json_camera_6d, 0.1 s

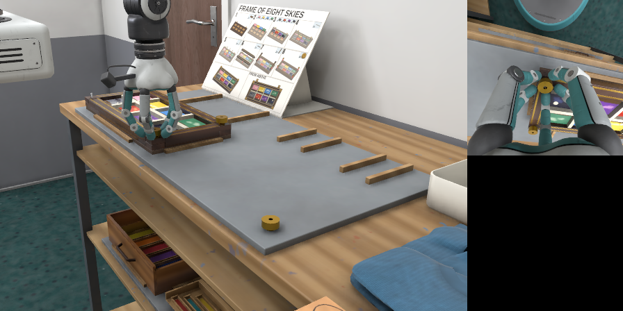R -163 -54 1010, 0 94 35, 15 -35 93, 33, tips 0 -24 147, 23 -9 147, 15 19 146, -13 20 146, -23 -6 146. Base. Camera 369, 0 -93 -36
{"arm": {"position": [-0.163, -0.054, 1.010], "rotation": [-0.989, -0.051, 0.137, 0.146, -0.345, 0.927], "gripper": 0.033, "thumb": [0.000, -0.024, 0.147], "index": [0.023, -0.009, 0.147], "middle": [0.015, 0.019, 0.146], "ring": [-0.013, 0.020, 0.146], "little": [-0.023, -0.006, 0.146]}, "base": [0.000, 0.000, 0.000]}

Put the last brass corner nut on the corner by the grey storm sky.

{"arm": {"position": [-0.163, -0.058, 1.008], "rotation": [-0.989, -0.050, 0.137, 0.146, -0.345, 0.927], "gripper": 0.033, "thumb": [0.000, -0.024, 0.146], "index": [0.023, -0.007, 0.147], "middle": [0.015, 0.020, 0.147], "ring": [-0.014, 0.020, 0.146], "little": [-0.023, -0.008, 0.147]}, "base": [0.000, 0.000, 0.000]}
